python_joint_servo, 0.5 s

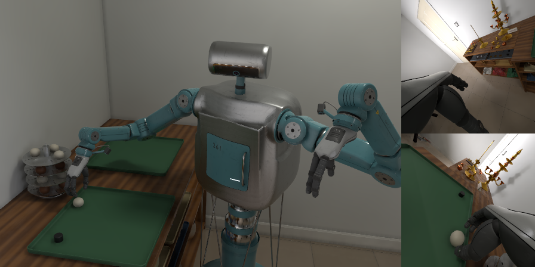R joints 16 51 4 95 61 -68 -15, 497 -453 70, 0 0 -100, 97 26 0, 45, tips 15 17 124, 22 77 125, 4 77 125. L joints 23 82 38 119 91 -107 25, 358 440 402, 0 0 -100, -100 0 0, 96, tips 15 12 123, 21 -106 124, 4 -106 125. Torso joints 279. Base. Camera 1150 709 841, -71 -59 -38, -65 76 2
right.servo_j([0.277, 0.898, 0.077, 1.656, 1.062, -1.187, -0.255])
right.gripper.move(0.045)
right.move_thumb(0.015, 0.017, 0.124)
right.move_index(0.022, 0.077, 0.125)
right.move_middle(0.004, 0.077, 0.125)
left.servo_j([0.409, 1.424, 0.663, 2.079, 1.584, -1.874, 0.436])
left.gripper.move(0.096)
left.move_thumb(0.015, 0.012, 0.123)
left.move_index(0.021, -0.106, 0.124)
left.move_middle(0.004, -0.106, 0.125)
torso.move(0.279)
base.move(0.000, 0.000, 0.000)

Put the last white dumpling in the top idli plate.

right.servo_j([0.297, 0.881, 0.053, 1.622, 1.050, -1.169, -0.272])
right.move_thumb(0.015, 0.016, 0.124)
right.move_index(0.021, 0.076, 0.125)
